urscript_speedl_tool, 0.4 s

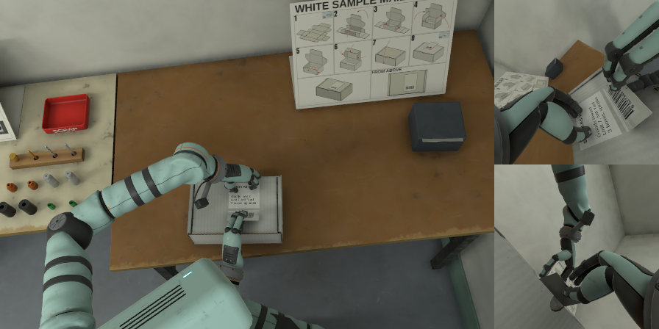R -110 1073 371, 28 45 85, 6 -89 45, 14, tips 13 25 105, 18 52 105, 4 52 105. L -107 1092 460, 2 100 1, -97 2 -25, 27, tips 13 -19 104, 18 -59 105, 3 -59 105. Base. Camera 1189, -8 90 43, 100 9 0

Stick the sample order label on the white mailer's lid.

speedl(in_tool([0.000, 0.000, 0.000, 0.00, 0.00, 0.00]), a=5) # right
rq_move(213) # right
set_thumb([-0.003, 0.001, -0.002]) # right
set_index([0.000, 0.000, 0.000]) # right
set_middle([0.000, 0.000, 0.000]) # right
speedl(in_tool([-0.002, -0.001, -0.012, 0.00, 0.00, 0.00]), a=5) # left
rq_move(238) # left
set_thumb([0.003, -0.041, -0.011]) # left
set_index([0.000, 0.025, -0.006]) # left
set_middle([0.000, 0.014, -0.005]) # left
set_base([0.000, 0.000, 0.000])
